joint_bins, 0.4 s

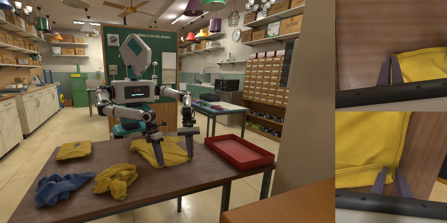R joints 79 11 -83 52 -106 70 -48, 665 -67 824, 28 13 -95, 96 -3 28, 25. L joints 85 16 -95 53 82 -62 34, 689 117 828, 34 -11 -93, -12 -99 7, 4. Torso joints 317. Base. Camera 1383 -437 1306, -84 48 -24, 50 87 0

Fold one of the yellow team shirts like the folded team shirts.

132 142 135 143 140 139 124 56 133 123 126 130 124 121 137 12 128 128 128 128
